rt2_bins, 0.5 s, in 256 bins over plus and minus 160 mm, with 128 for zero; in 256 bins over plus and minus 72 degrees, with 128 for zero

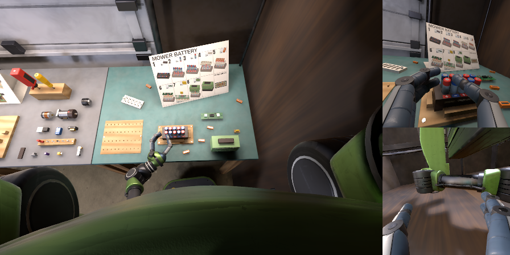R -2 -227 1275, -13 -2 99, -99 3 -13, 126, tips 0 -75 146, 12 74 147, -12 74 147. L 387 101 958, 94 -33 2, -33 -94 5, 22, tips 0 20 145, 12 -19 146, -12 -19 146. Base. Head -7 68. Camera 85 -7 1794, 37 -4 -93, -12 -99 0

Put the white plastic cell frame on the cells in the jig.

0 128 128 128 128 128 128 0 128 128 128 128 128 128 128 128 128 137 131 128 125 131 131 186 128 135 128 128 121 128 128 122 128 128 128 128 128 128
